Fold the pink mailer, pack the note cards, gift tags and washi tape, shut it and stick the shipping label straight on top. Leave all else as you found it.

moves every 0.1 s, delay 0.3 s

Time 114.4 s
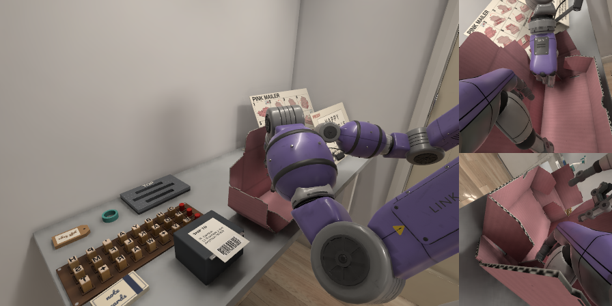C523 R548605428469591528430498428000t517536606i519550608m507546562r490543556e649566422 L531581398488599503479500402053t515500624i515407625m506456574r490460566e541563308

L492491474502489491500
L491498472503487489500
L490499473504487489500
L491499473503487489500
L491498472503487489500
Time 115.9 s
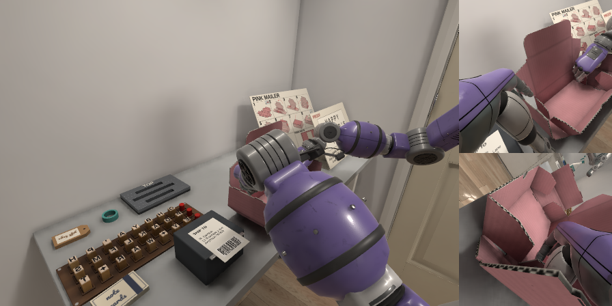C523 R548605428469591528430498428000t517536606i519550608m507546562r490543556e649566422 L517575362531589533547516413065t515508624i515398625m506456574r490460566e556567275

L502525501513491493500
L502524502512492494500
L501515501507495496500
L500506501502498498500
hold
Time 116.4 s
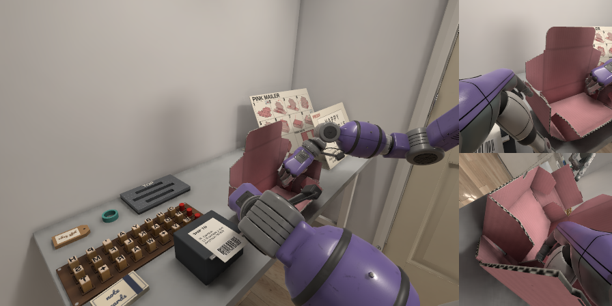C523 R548605428469591528430498428000t517536606i519550608m507546562r490543556e649566422 L517586362535575556563526427065t515508624i515398625m506456574r490460566e573574276

hold
L505508505498494503500
L511514510497487506500
L514515512498485507500
L513512512499485508500e541506510
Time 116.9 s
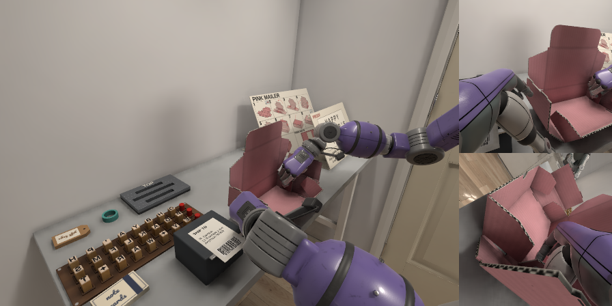C523 R548605428469591528430498428000t517536606i519550608m507546562r490543556e649566422 L518588362532575558566526429065t515508624i515398625m506456574r490460566e576575277

L514509513501486510500e540503507
L515505514503488511500e539500506
L516502515503491512500e534498505
L516501516503493512500i501502501e528497504
L515502515503494513500e525497504
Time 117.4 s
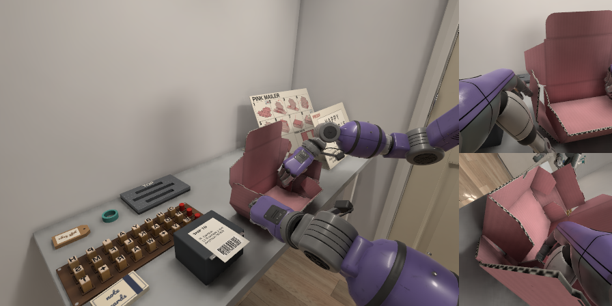C523 R548605428469591528430498428000t517536606i519550608m507546562r490543556e649566422 L526593370500577564577541451066t515508624i515397625m506456574r490460566e599578280

L513504514503494514500e524497506
L510505512502497513500i501502501e513497501
L507505509502502510500
L504505506501509506500
L500504502500514502500
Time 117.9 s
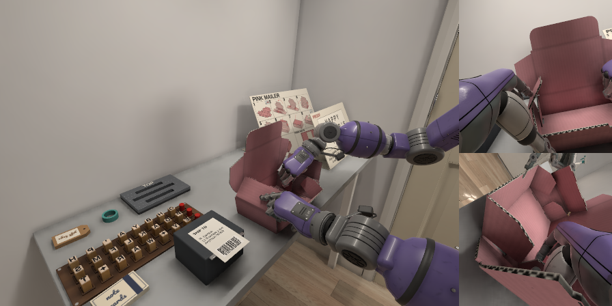C523 R548605428469591528430498428000t517536606i519550608m507546562r490543556e649566422 L532594377476570567568562461065t515508624i515398625m506456574r490460566e612576282

L499503501500510500500i501502501
hold
L500501501500501500500
hold
L499500501
